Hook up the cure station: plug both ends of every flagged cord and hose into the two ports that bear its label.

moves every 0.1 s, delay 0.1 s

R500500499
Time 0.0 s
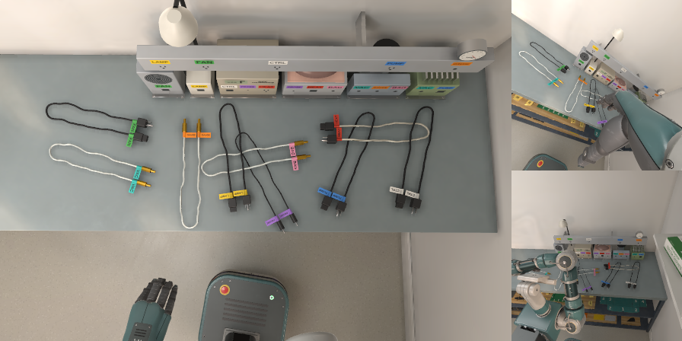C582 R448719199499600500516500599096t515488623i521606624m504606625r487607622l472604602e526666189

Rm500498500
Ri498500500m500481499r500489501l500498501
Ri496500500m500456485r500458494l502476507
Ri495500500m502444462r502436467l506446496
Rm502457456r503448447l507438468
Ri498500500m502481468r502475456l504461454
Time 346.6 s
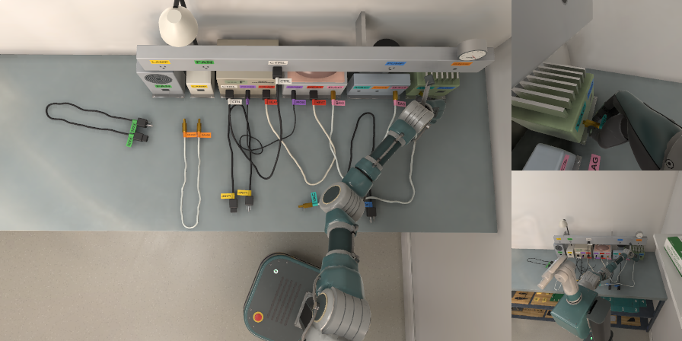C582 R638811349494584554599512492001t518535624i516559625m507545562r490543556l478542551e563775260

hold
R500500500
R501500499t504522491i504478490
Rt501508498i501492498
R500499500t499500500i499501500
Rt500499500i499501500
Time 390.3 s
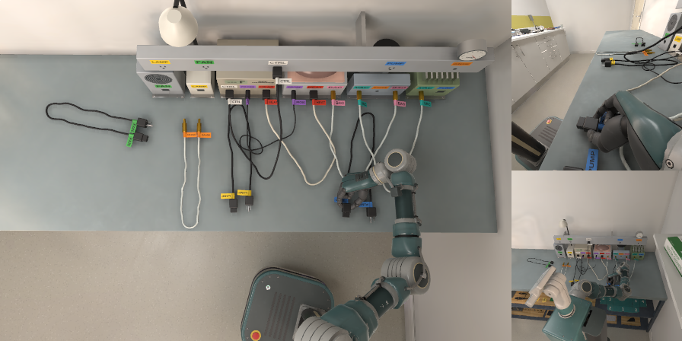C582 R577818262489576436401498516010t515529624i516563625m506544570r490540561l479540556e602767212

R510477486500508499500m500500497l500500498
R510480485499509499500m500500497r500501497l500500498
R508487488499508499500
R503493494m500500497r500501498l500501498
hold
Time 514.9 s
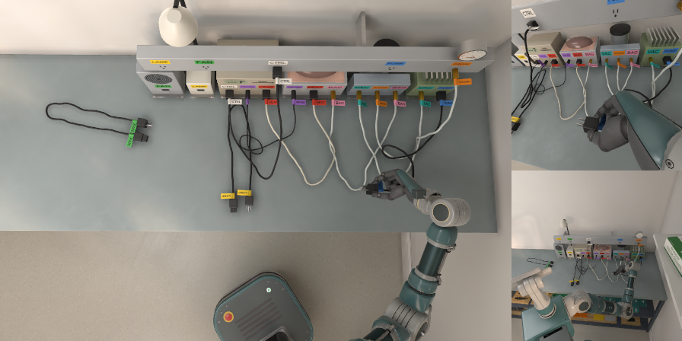C582 R590784274433573486514530594010t515529624i515563625m506545563r490543556l478542551e603774182

R502493521504519499500
R502495521504519498500
R502497521503518498500
R502498521503518498500
R502496521503519498500
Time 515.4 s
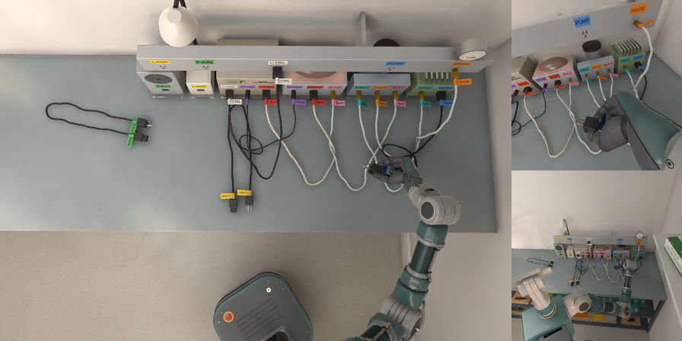C582 R592782287435575513546524586010t515529624i515563625m506545563r490543556l478542551e600776184

R501494521503519497500
R501490521503518497500
R502487522503518497500
R502485522503518497500
R501485522502519497500
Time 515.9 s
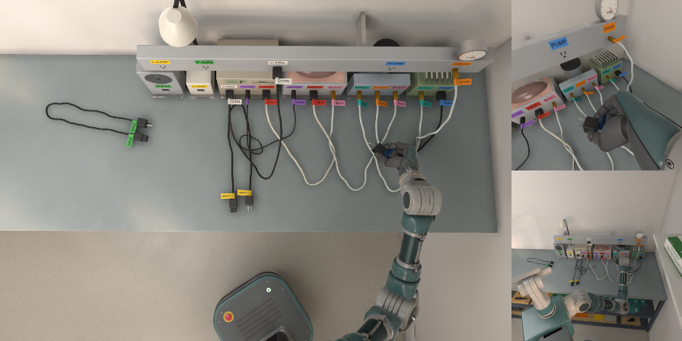C582 R594778300448577538573517566010t515529624i515563625m506545563r490543556l478542551e597776190

R500485521502519497500
R500485522502518496500e498487524
R500485522501518496500e498484526
R501485522501518496500
R500484522501518496500
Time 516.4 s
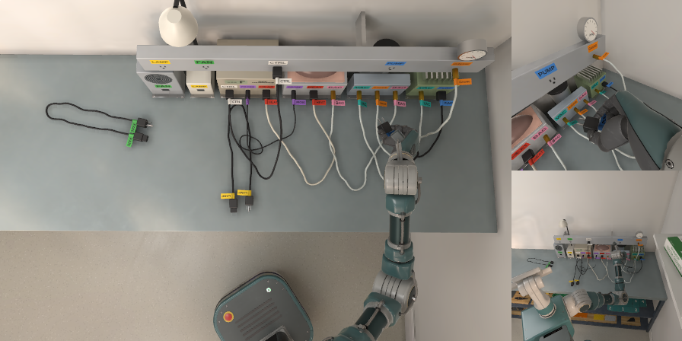C582 R595770314469578554592510538010t515529624i515563625m506545563r490543556l478542551e596771202

R500484523501519496500
R500484523501519496500
R500486524501518497500
R500489530501516497500
R500494536500513497500
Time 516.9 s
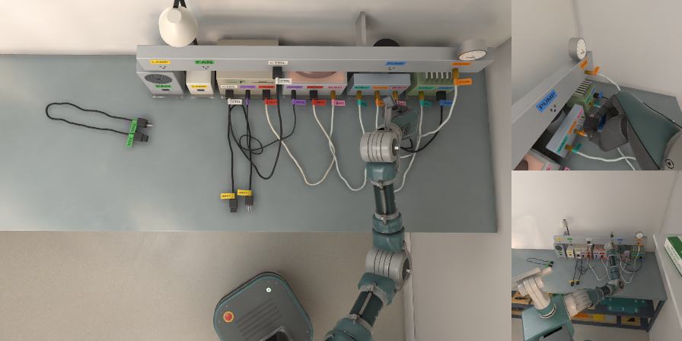C582 R597763328495579562600503504010t515529624i515563625m506545563r490543556l478542551e589761220

R499498535500508498500
R498502528
R499502514
hold
hold
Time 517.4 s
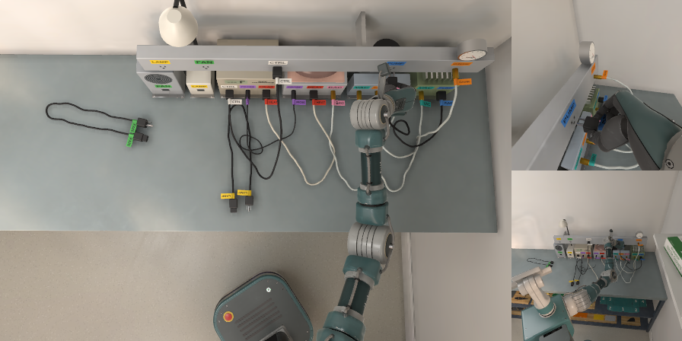C582 R597763342503579561600501494010t515529624i515563625m506545563r490543556l478542551e575752234

R499499498
hold
R499500499
R499500501
R500501504500500499500
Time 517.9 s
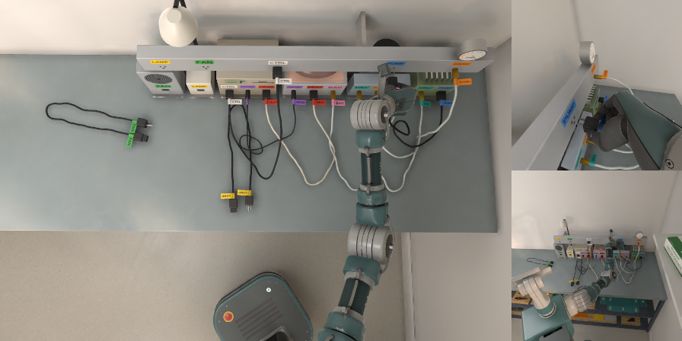C582 R597763342503579562600501494010t515529624i515563625m506545563r490543556l478542551e575752234

R500500504
R499500502
R499498500
R499499500
R500499501
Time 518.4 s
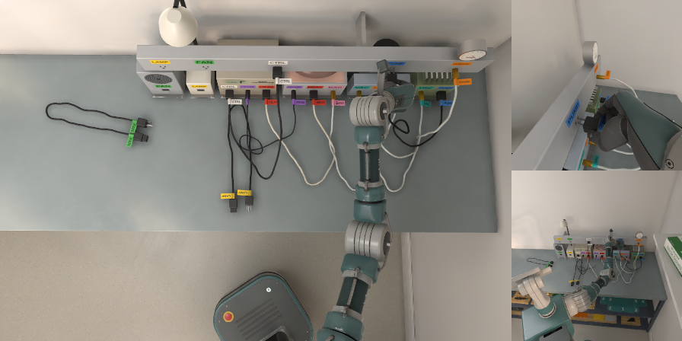C582 R597763345503579562600500494010t515529624i515563625m506545563r490543556l478542551e573751235

R499499501
hold
hold
hold
R499499500499500500500
R499498502498499500500
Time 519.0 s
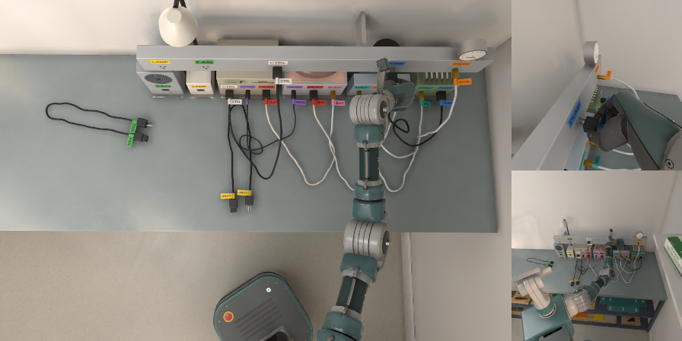C582 R597764345503579562600500494010t515529624i515563625m506545563r490543556l478542551e572749236

R498498504498499500500
R497499506
R495498507
R495499507
hold
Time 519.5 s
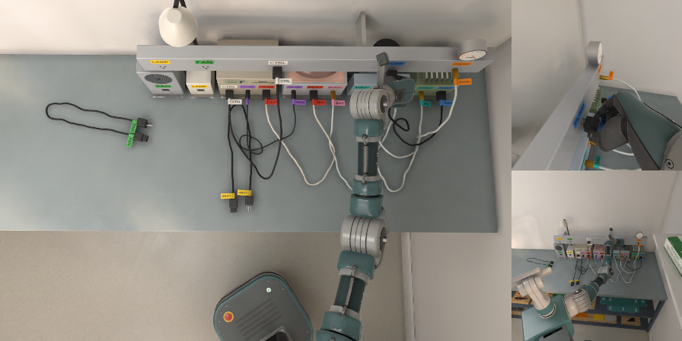C582 R597763348503580559600500494009t515530624i515564625m506545563r490543556l478542551e569746239

hold
R496501503
hold
Rt507532486
hold
hold
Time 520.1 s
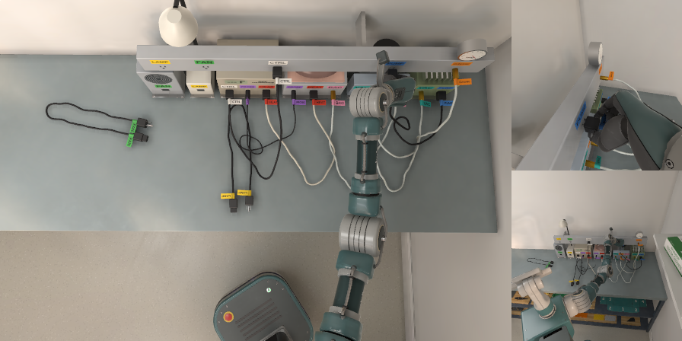C582 R597763348504580559600500494009t514530624i515564625m506545563r490543556l478542551e568745240

R498501501t506530487i506467485
R500501499t504523492i504475491
R500501499t501508498i501491498
Rt499500500i500501500
Rt500499500i500501500
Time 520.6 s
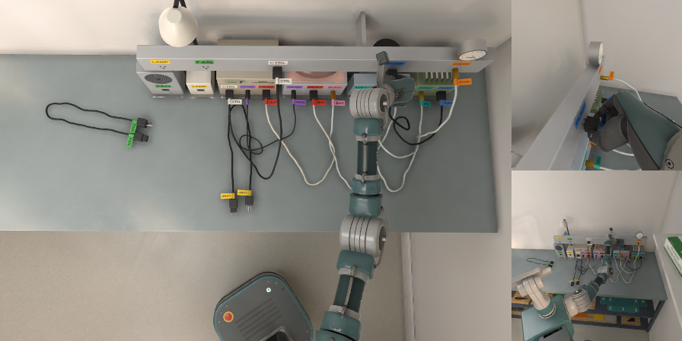C582 R597763348503580560600500495010t514529624i515565626m506545563r490543556l478542551e569746239

Rt500498500i500501500
Rt501497500i501501500
Rt501494500i501504499m500500502r500499501l500499501
Rt501492500i501507499m500499506r500499502l501497503
R500498497i500507499r500498506l500499504
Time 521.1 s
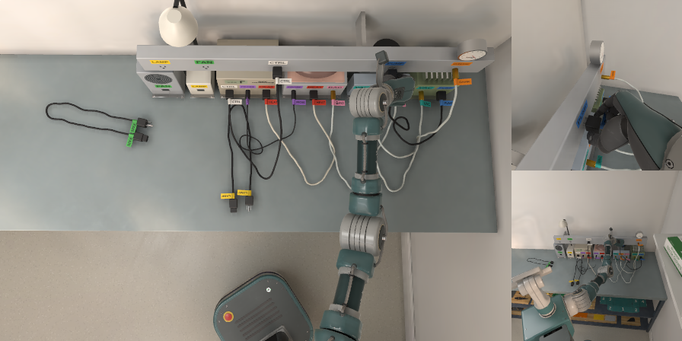C582 R597764349503580560600500495017t515525624i515570625m506545564r490543556l478541551e569746239

Ri499503500m500500506r500499504l500499504
R500499497500500499500m500500506r500498506l500500506
R499499498498498494500t500499501r500499505
R498499498495496489500i500499500
R497499498494495486500
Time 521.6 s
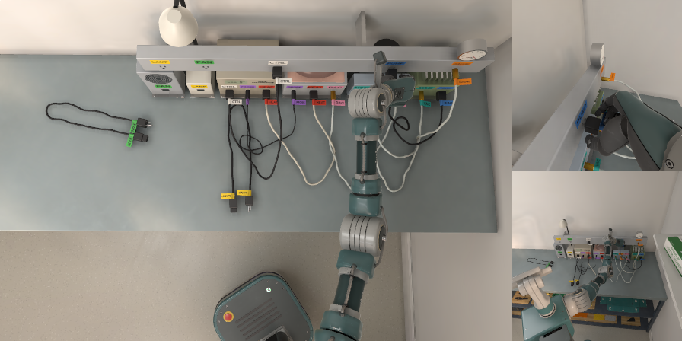C582 R597763348506581558600494497025t515519624i515575625m506544573r490540564l478539559e569746239

R497499497494496485500m500500501r500500501
R498499497495496485500
R498499497495496485500l500500501
R498499497496496485500
R497500497496497485500
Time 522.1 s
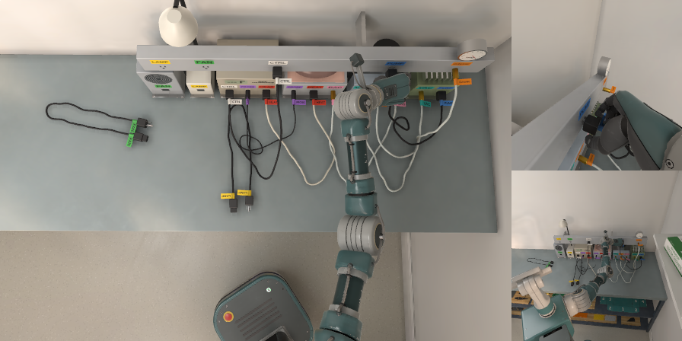C582 R597764348525583550594467507024t515519625i515574625m506544574r490540566l478539559e568747239

R497500493497497484500
R497500489497497484500t500504499i500498500
R498501487497498486500t500506499i500496500
R499501488498499488500t500506500i500496500e509504494
R499500492499499492500i500496500
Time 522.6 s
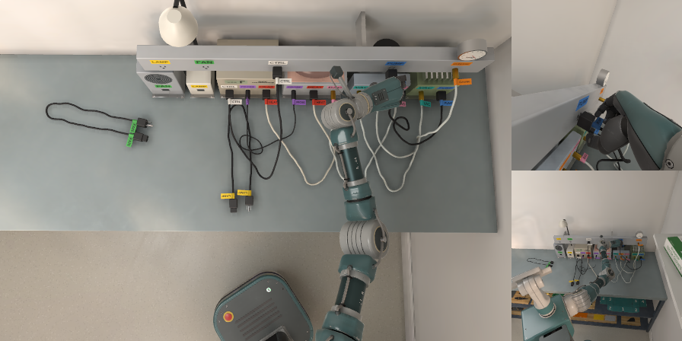C582 R596764344545576547581443514020t515523624i515572625m506544574r490540566l478539560e571752236

Rt500503500i500501500
Rt500503499i500496499l501500499
Rt501511497i502488497m500500497r500500498l501500498
Rt500501500i500496500m499500500r499500500l501500500
Rt500499501i500499501m500500501r500500501
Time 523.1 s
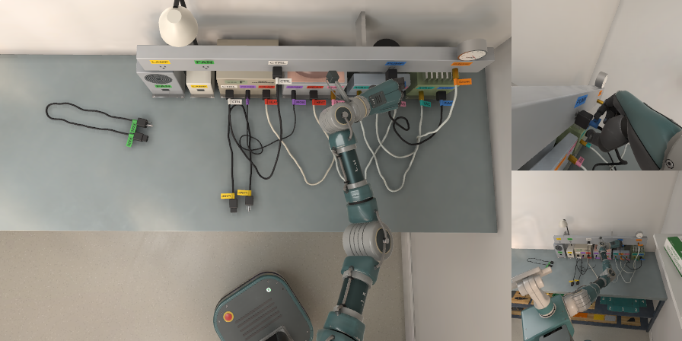C582 R596764343548574547578440515007t515531623i516564624m506544573r490540565l479539559e573752235

Rt500501500i500500501m500500501r500500501
Rt501515496i502486496m500500498r500500498l500500498
Rt502525491i503477491m500500497r500500497
Rt501516495i502485495m500500497r500500497
Rt502517493i503484493m500500497r500500497l501500497
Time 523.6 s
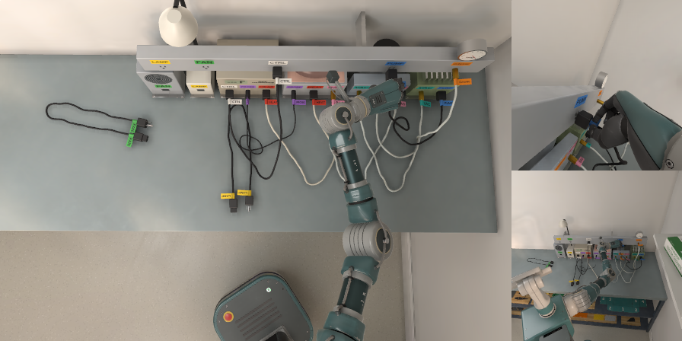C582 R596764343548574547578440515000t516539622i516557623m506543571r490540564l479539558e573752235

Rm500500497r500500497
R499499502t502518492i503482492m500500497r500500497
R498499505t502519492i504481492m500500497r500500497l500500498
R496500508t503521491i504480491m500500497l500500498
R496502510t502514494i503486494m500500497r500501498l500500498
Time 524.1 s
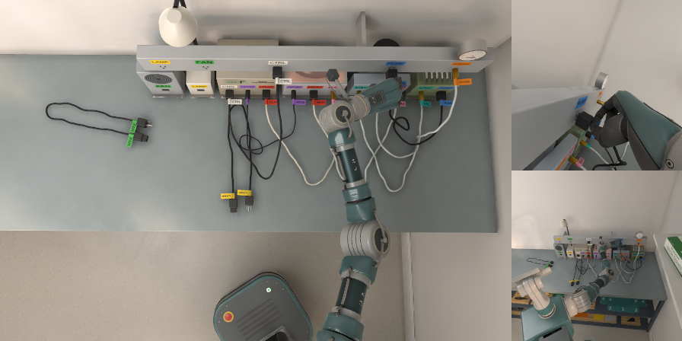C582 R596764344549574546578440514000t516542621i517553622m506544567r490540559l479539554e572751236

R496503511t502515494i503485494l500501498
R496504512t502516493i503484493m500501498r499501499
R496505512t501512495i502488495r499501499
R495506513t500507497i500493497m500501500r499502499l500501500
R495507513t499502500i499499500m500500502r500501501l500500501
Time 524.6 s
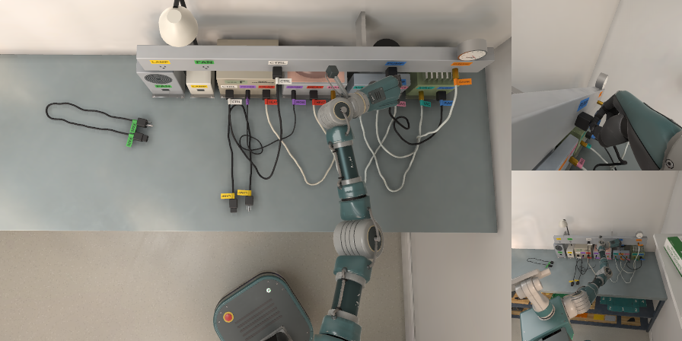C582 R596763345549574545579440513000t517542621i517553622m507545564r490541558l479540552e567750238

R494508513t499496501i499503501m500499503r500500502l500500502
Rm500499504r500499503l501499503
R495508512t500497501r500499503
R499504507m500500503
R503501502l500500501
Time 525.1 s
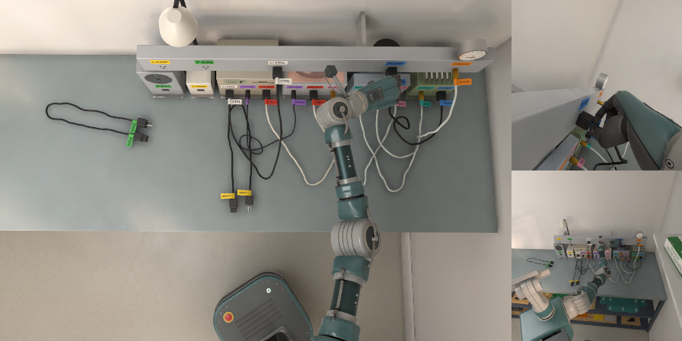C582 R595763345550574545578439513000t516539622i516556623m507544568r490541561l479540555e565749239

R504500499i500501501r500500501l500500501
R502501497
hold
R499501498
hold
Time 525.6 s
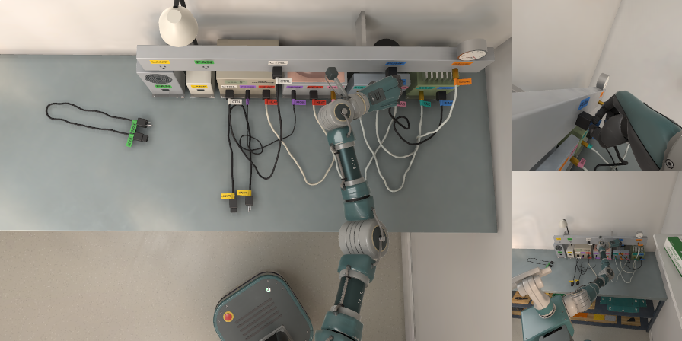C582 R596763345548574547578440515000t516539622i517555623m507544570r490541562l479540556e570751236

hold
hold
R501500498m500500501
Rt499498501i499504501m500500502r500500501l500500501
Rt499493502i498508502r500500502l500500502
